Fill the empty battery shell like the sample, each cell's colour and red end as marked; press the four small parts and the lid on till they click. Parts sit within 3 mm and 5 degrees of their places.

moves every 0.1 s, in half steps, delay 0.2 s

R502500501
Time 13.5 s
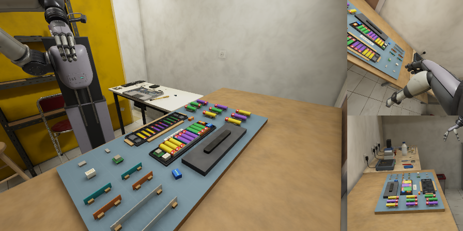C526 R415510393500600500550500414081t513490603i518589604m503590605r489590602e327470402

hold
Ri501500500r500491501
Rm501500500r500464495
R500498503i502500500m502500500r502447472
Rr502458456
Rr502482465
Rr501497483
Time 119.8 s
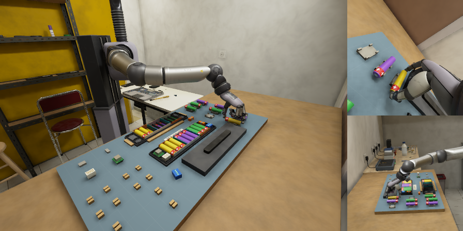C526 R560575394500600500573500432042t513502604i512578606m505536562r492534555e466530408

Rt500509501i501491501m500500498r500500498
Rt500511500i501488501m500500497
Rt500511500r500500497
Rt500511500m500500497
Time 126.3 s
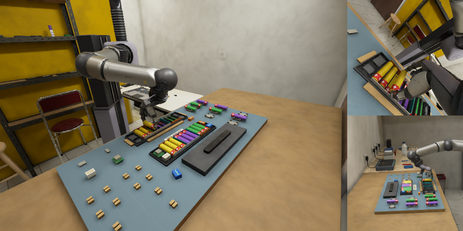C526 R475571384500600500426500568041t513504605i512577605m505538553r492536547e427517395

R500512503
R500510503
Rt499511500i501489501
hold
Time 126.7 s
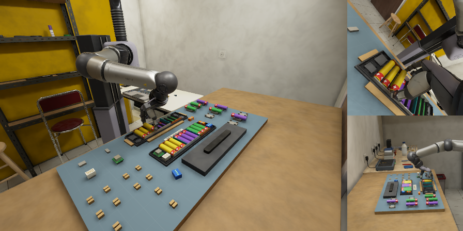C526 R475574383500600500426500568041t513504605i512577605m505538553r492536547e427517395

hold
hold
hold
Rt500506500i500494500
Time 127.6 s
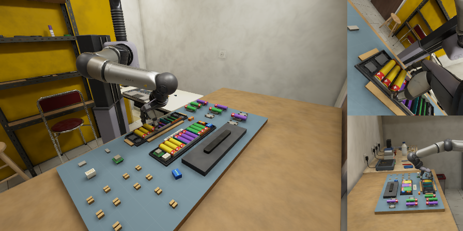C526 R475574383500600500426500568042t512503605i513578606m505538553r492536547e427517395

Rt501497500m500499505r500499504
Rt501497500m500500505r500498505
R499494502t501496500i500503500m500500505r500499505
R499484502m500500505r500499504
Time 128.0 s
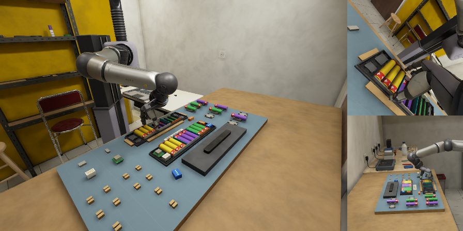C526 R475574383500600500426500568048t512499605i513581606m505537554r492535549e427517395

R504476505i500502500r500500503
R512474514t500499500i500501500m500500503
R528478532502500501500
R550482556
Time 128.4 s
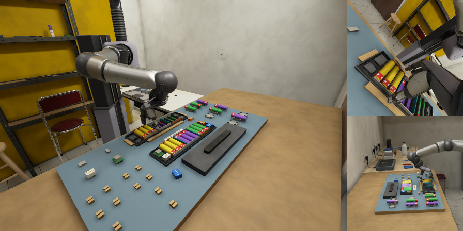C526 R475573383500600500426500568053t513495605i513584605m505537561r492534554e427517395

R571486581
R591490601
R601494614
R606496621
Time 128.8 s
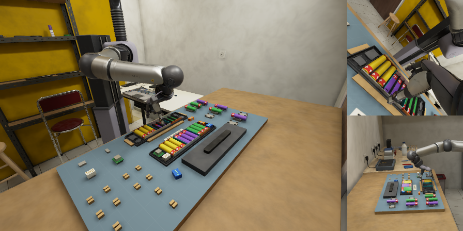C526 R481570390500600500426500568054t512494605i513584605m505537562r492534555e431518395

R610498623
R611498624
R610498626
R610498626
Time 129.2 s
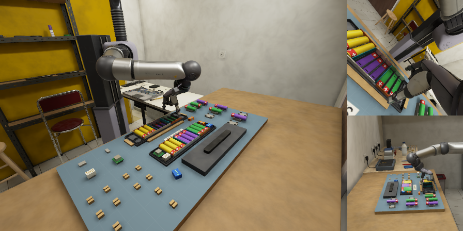C526 R498569408499600500426499568054t512494605i513584605m505537562r492534555e445521397

R608498625e615500564
R608498625e612490574
R605498619500502497500e609482582
R598498612e601488588
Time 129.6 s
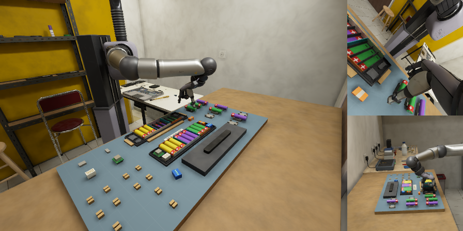C526 R516569427499600500426499568054t512494605i513584605m505537562r492534555e463523405

R582498594
R560500569
R537502547
R519500525
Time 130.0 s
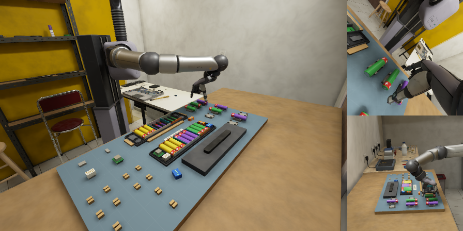C526 R532569444500600500427500568054t512494605i513584605m505537562r492534555e479521418

hold
hold
hold
hold
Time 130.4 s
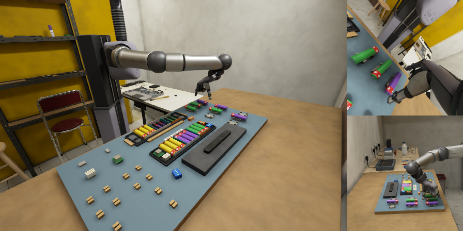C526 R537570450500600500427500568054t512494605i513584605m505537562r492534555e484521424

hold
hold
R497498500
hold
hold
R497498500
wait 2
R496508502499498502500
R496518502499496502500
R498528503
R499528502
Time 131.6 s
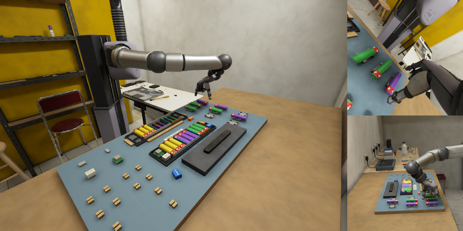C526 R537570450500600500427500568054t512494605i513584605m505537562r492534555e484521424

R499522502
R499516502
hold
hold
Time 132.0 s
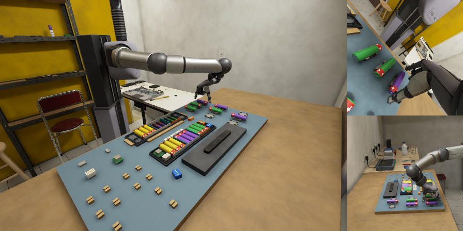C526 R537574450499600500426500567054t512494605i513584605m505537562r492534555e485522425

hold
Rt500504500i500497500
Rt500505500i500496500
Ri500496500
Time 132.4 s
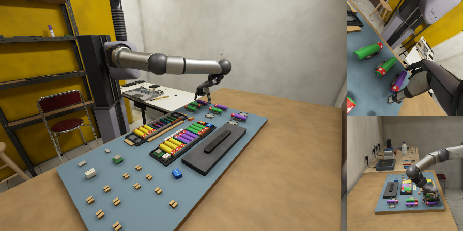C526 R537575450500600500426500567054t512494605i513584605m505537562r492534555e485523425

Rt500504500i500496500
Rt500504500i500496500
Rt500504500i500496500
Rt500504500i500496500
Rt500503500i500497500
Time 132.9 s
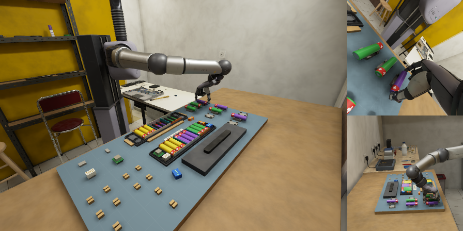C526 R537575450500600500426500567044t512501605i513578606m505537562r492534555e485523425

Rt500507501i500493501m500500498r500500498
Rt500511501i500489501m500500497
Rr500500497
Rt501511500m500500497
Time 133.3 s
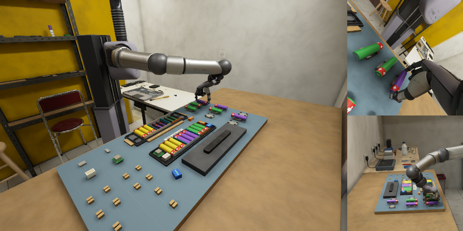C526 R537575450500600500426500567042t512502605i513576605m505537562r492534555e485523425

Rr500500498
Rm500500497r500500498
Rt500511500i501489500r500500498
hold
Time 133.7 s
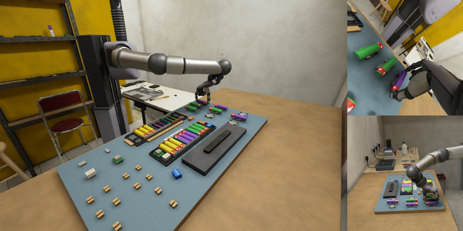C526 R537575450500600500426500567041t513503605i512576606m505537558r492534551e485523425

Rm500500498r500500498
R498496503
R498484503
R497470500m500500498r500501499
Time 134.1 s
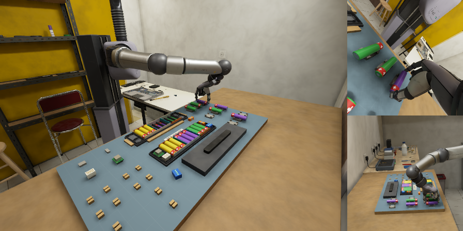C526 R537575450500600500426500567041t513503605i513576606m505537555r492534549e485523425

R492460497500508500500
R486456489498520499500
R472460474498542499500
R458466457500564500500m500501499r500501499e424492416
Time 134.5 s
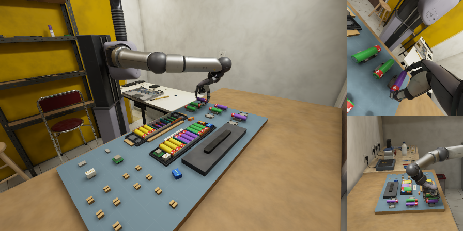C526 R536571450499600500427500568041t513503605i513576606m505537553r492535548e484521424

R444476441500586500500e392500398
R434484431501602498500
R428490426501610498500
R426494425503614500500
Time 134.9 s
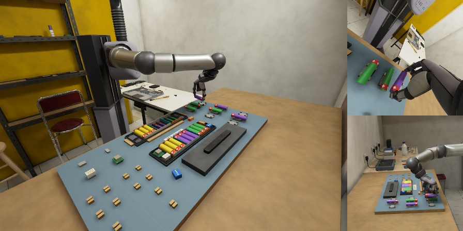C526 R530567442500600499455501589041t513503605i513576606m505538552r492536547e474520413

R425496424502614501500
R426496425502616501500
R428498424502616501500
R428498424502616501500
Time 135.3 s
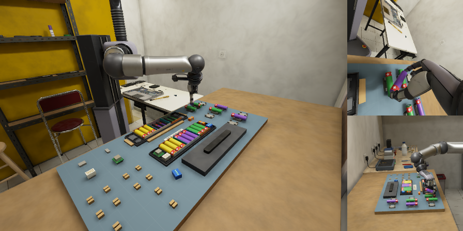C526 R519566430500600499514501599041t513503605i513576606m505538552r492536547e449519398

R426498422501614498500
R428496424501614498500
R426498425500614500500e357480528
R428498424500616500500e376472536
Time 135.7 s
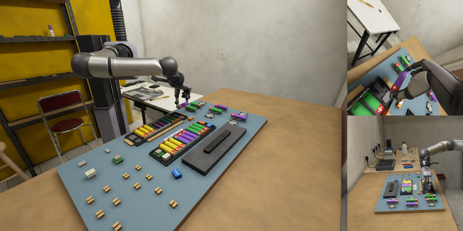C526 R507566418500600500570500571041t513503605i513576606m505538552r492536547e423517395

R428498424500616500500
R429498425500616500500
R429498425500616500500
R431500426500614500500
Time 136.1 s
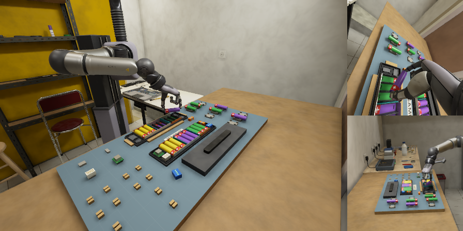C526 R495566406500600500599500516041t513503605i513576606m505538552r492536547e401514400

R437504428501608498500
R443508436500596497500
R455512450498574499500
R469514465498552499500
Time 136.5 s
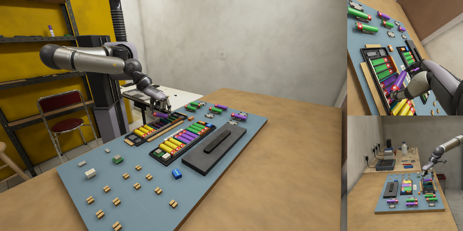C526 R484567394500600500590501457041t513503605i513576606m505538552r492536547e390510406

R483516482500530500500t499510500
R493518492500516500500
R498514499
hold
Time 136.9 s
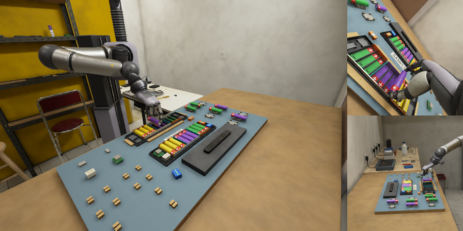C526 R479569388500600500575500433041t512503605i513576606m505538552r492536547e387510408

hold
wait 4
R504498501
hold
Rt501511500
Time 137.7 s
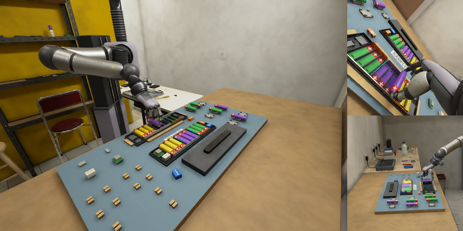C526 R479571388500600500573500432042t512503605i513576606m505538552r492536547e388510408

R503500502
hold
hold
hold
R502500504
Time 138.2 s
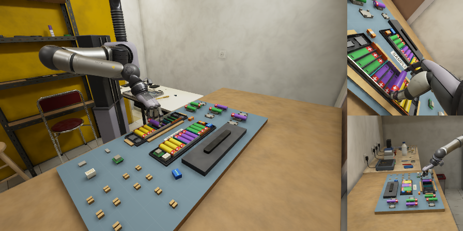C526 R480571388500600500573500432041t512503605i513576606m505538552r492536547e388511408

R502500507
R502504507498500499500
R502508504
R500512503
R500514503
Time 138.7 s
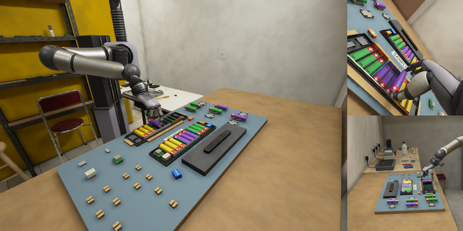C526 R480571389501600500573499432041t512503605i513576606m505538552r492536547e388511408

R500512503
R502510501
hold
hold
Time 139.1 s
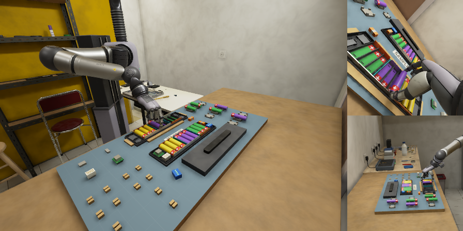C526 R480574389501600499573499432041t512503605i513576606m505538552r492536547e389511407

Rt502511500
hold
hold
Rt500505500i500495500
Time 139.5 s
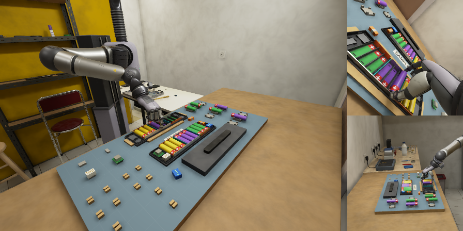C526 R480574389501600499573499432041t513503605i513576606m505538552r492536547e389511407

Rt499500500i500499500
Rt499499500i500501500
Rt499497500i500503500
Rt500497500i500503500
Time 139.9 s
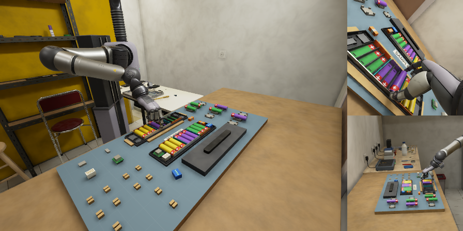C526 R480574389501600499573499432043t513502605i513576605m505538552r492536547e389511407

Rm500500502r500499501
Rt500498500i500502500m500499505r500499504
Ri500502500r500498505
R500494503t500496500i500504500m500500505r500498505
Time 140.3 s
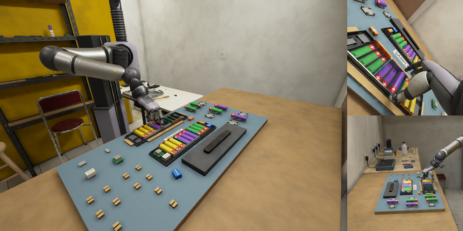C526 R480574389501600499573499432048t512498604i513580606m505538553r492535548e389511407

R500484503m500500505r500499504
R508474503r500500503
R521468506m500499503
R545468510
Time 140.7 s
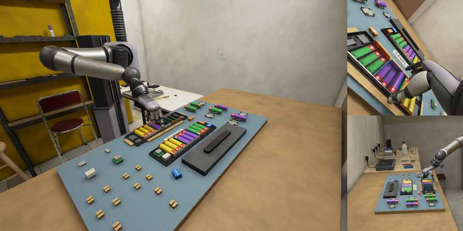C526 R480573389501600499573499432054t512494604i512584605m505537560r492533554e389511407

R576472513m500500501r500500501
R608478518
R636486524
R650492528
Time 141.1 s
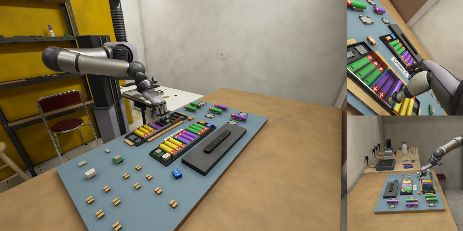C526 R487568390501600499573499432054t512494604i513584605m505536562r492533555e393512405

R661494531500500500500
R664496531
R664498531
R662498532
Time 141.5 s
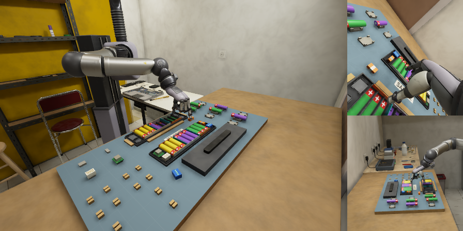C526 R510567393500600500573500432054t512494604i513584605m505537562r492533555e415516396

R662498532
R661500531
R662500529500500500500
R655502529e646516570
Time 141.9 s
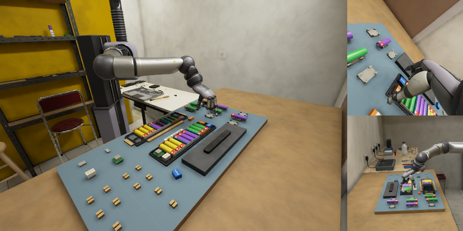C526 R536567397500600500573500432054t512494604i513584605m505537562r492533555e441519396

R643506528
R616510524
R585514518
R553510510
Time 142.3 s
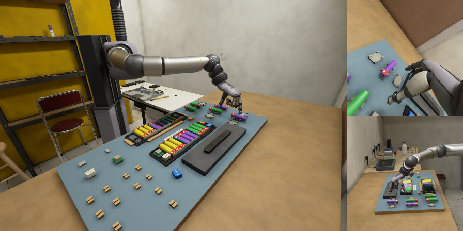C526 R560568401499600501573501432054t512494604i513584605m505537562r492533555e465521406

hold
hold
hold
hold
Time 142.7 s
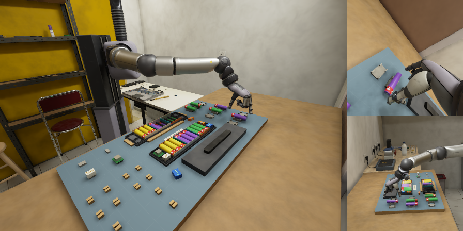C526 R569570403500600500573501432054t512494604i513584605m505537562r492533555e476522414

hold
hold
hold
R497498500
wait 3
R496508505
R496518505
R495526504
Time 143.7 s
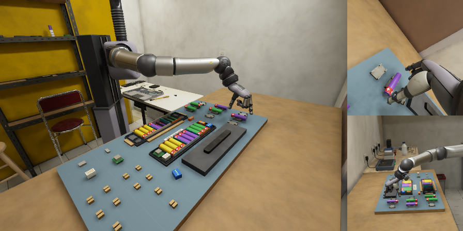C526 R569570403500600500573500432054t512494604i513584605m505537562r492533555e476522414

R496526502
R498520503
R498514503
hold
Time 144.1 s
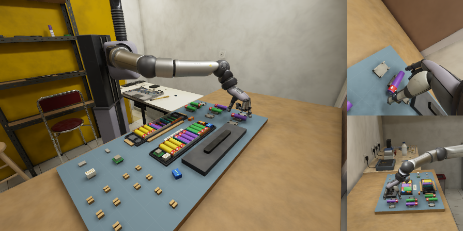C526 R569574403500600500573500432054t512494604i513584605m505537562r492533555e475523414

hold
hold
R499498502t500504500i500497500
Rt500505500
Ri500497500
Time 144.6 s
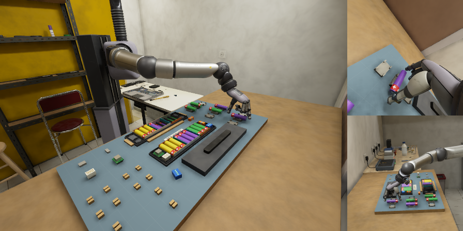C526 R569575403500600500573500432054t512494604i513584605m505537562r492533555e475524414

Rt500504500i500497500
Rt500505500i500496500
hold
Rt500504500i500497500
Rt500502500i500498500
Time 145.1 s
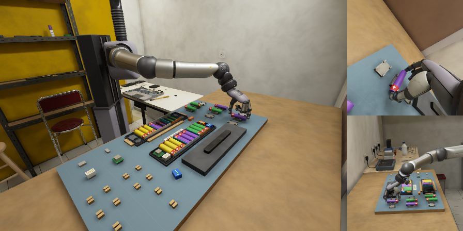C526 R569575403500600500573500432043t512502605i513578606m505537562r492533555e476524414

Rt500506501i500494501m500500498r500500498
Rt501511501i501489501m500500497
Rt501511500r500500497
Rm500500497
Rr500500498
Rm500500497r500500498
Rr500500498
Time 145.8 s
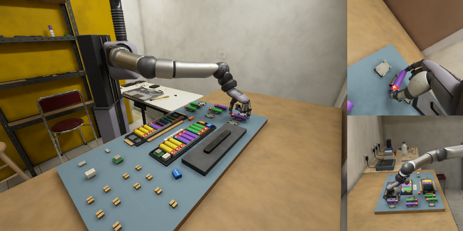C526 R569575403500600500573500432041t513504605i513576606m505537559r492534552e476524414

hold
Rm500500498r500500498
R499496502
R499484502
R496470502m500501498r500501499
R484460501
R467456497
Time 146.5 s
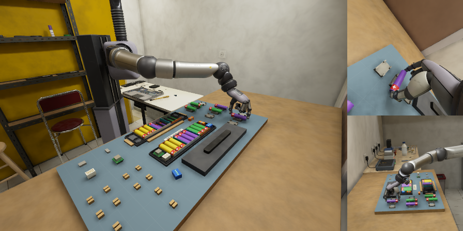C526 R569575403500600500573500432041t513504605i513576606m505537555r492534549e476524414

R432460493m500500499r500501499
R397466489e404488431
R361476483e372490421
R338484481e351492425
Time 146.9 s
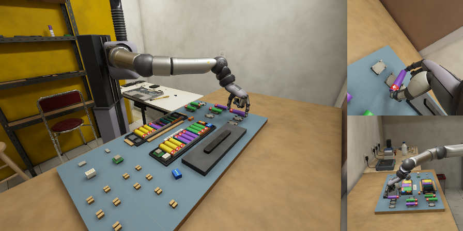C526 R565569402500600500573500432041t513504605i513576606m505538553r492535548e471521411

R324490479
R318494480
R316496479
R316500479
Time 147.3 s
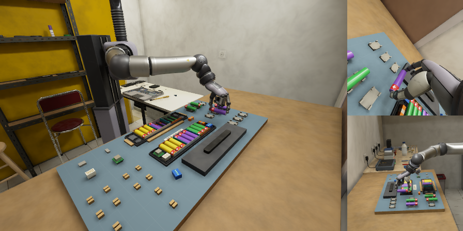C526 R542566399501600500573499432041t513504605i513576606m505538553r492535547e450520399

R316500479
R318502480e312474527
R329506482e327470543
R347510485
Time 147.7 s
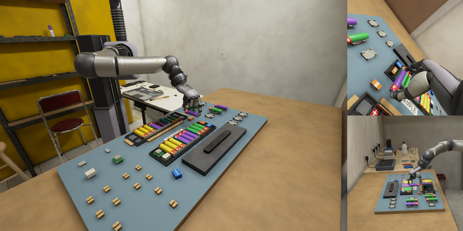C526 R514566396501600500573499432041t513504605i513576606m505538553r492535547e422517395

R385514489
R419514493
R457518497
R480518500
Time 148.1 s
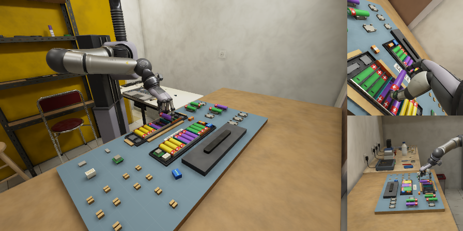C526 R489567393501600500573500432041t513504605i513576606m505538553r492535547e396513403

R493514499
hold
hold
hold
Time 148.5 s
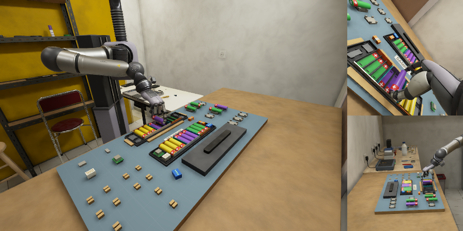C526 R483570393500600500573500432041t513504605i513576606m505538553r492535547e391512406

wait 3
R503500502
R505500504
hold
hold
R502498501
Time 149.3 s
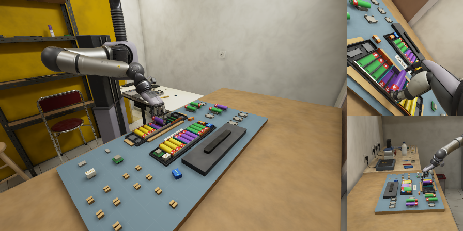C526 R483571392500600500573500432041t513504605i513576606m505538553r492535547e391512406

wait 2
R499500502
R499502502498500499500
R499506502
R499510502
R502512501
